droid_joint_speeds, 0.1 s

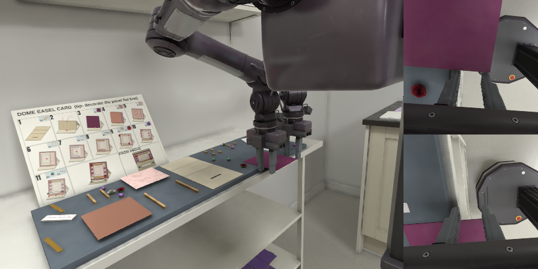R joints 88 71 -126 129 -59 -23 51, 286 -268 924, 0 2 -100, -100 0 0, 30. L joints 84 -12 -115 93 -66 -8 106, 286 -115 924, 0 -2 -100, -100 -1 0, 30. Torso joints 861. Base. Camera -131 478 1221, 75 -62 -24, -65 -75 -8

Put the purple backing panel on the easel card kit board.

[0.02, -0.04, 0.03, 0.05, -0.06, 0.00, 0.11, 0.72, 0.01, -0.03, 0.02, -0.02, -0.02, 0.01, 0.01, 0.73, 0.000, 0.000, 0.000, 0.00]
